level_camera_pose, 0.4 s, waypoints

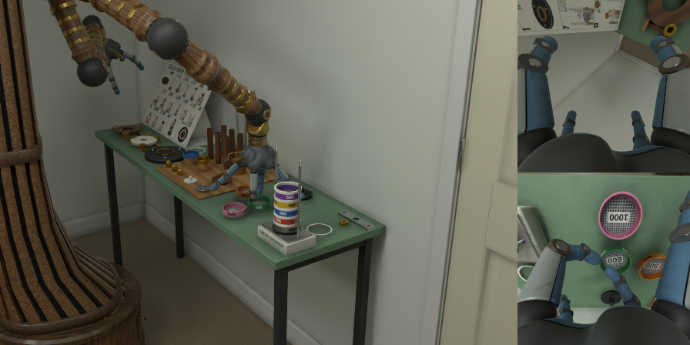R -1 887 1994, 0 100 1, 19 -1 98, 19, tips 0 -21 163, 146 0 158, 0 17 163, -141 0 162. L -618 704 2906, 19 82 54, 12 53 -84, 195, tips 0 110 179, 110 0 179, 0 -110 179, -110 0 179. Base. Camera 951, 0 37 93, 100 0 0
R500722749500600501519499598019t500500500i500500500m500500500r500500500 L345676977519582554512553416195t500500500i500500500m500500500r500500500 B500500500

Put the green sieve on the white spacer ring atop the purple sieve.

R500725749500600501519499598013t500503500i500500499m500500501r498500498
